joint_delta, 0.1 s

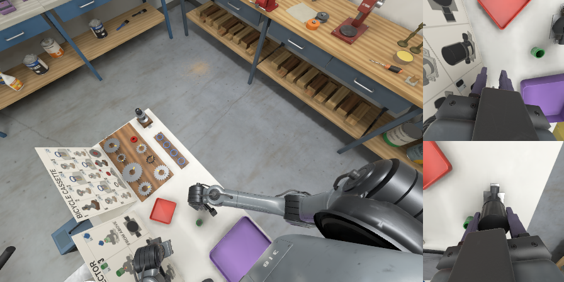R joints -6 7 -36 86 -8 -77 29, 304 -56 881, 0 0 -100, 26 -97 0, 55. L joints -27 8 -13 113 -14 -85 7, 253 178 957, 0 0 -100, -38 -92 0, 30. Torso joints 697. Base. Camera 204 -40 1807, 30 -27 -92, -68 -74 0

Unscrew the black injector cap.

R524523490497365507383489 L500500500500500500500500 B500500500
